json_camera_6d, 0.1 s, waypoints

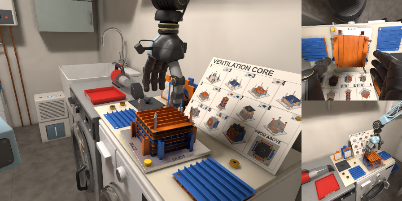R 44 -29 632, -4 93 37, -41 -35 84, 122, tips 0 -74 176, 30 71 178, 0 71 179, -30 72 178. Base. Camera 402, 3 -93 -36
{"arm": {"position": [0.044, -0.029, 0.632], "rotation": [-0.909, 0.126, -0.397, -0.415, -0.355, 0.838], "gripper": 0.122, "thumb": [0.000, -0.074, 0.176], "index": [0.030, 0.071, 0.178], "middle": [0.000, 0.071, 0.179], "ring": [-0.030, 0.072, 0.178]}, "base": [0.000, 0.000, 0.000]}

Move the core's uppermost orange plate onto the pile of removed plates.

{"arm": {"position": [0.043, -0.006, 0.640], "rotation": [-0.910, 0.125, -0.396, -0.413, -0.355, 0.838], "gripper": 0.122, "thumb": [0.000, -0.074, 0.176], "index": [0.030, 0.072, 0.178], "middle": [0.000, 0.072, 0.178], "ring": [-0.030, 0.072, 0.178]}, "base": [0.000, 0.000, -0.001]}
